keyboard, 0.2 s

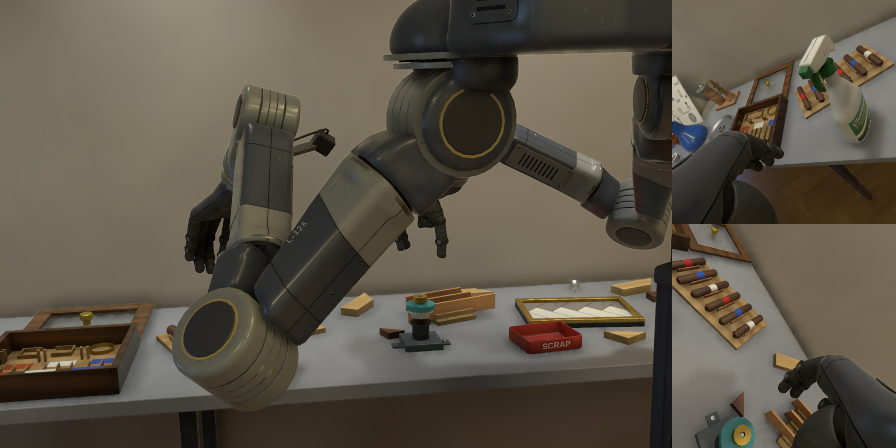R 138 308 1327, 0 100 0, -64 0 77, 74, tips 15 1 124, 24 89 125, 6 93 125, -10 40 66, -22 39 60. L -138 262 1019, 0 100 0, 60 0 -80, 96, tips 15 12 123, 21 -106 124, 4 -106 125, -13 -107 122, -28 -104 102. Base. Camera 487, -1 20 98, 100 3 0

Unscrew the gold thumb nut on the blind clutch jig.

R> a3 f22 s2 q1 x22 thumb 0 8 0 index 0 -9 0 middle 0 -7 0
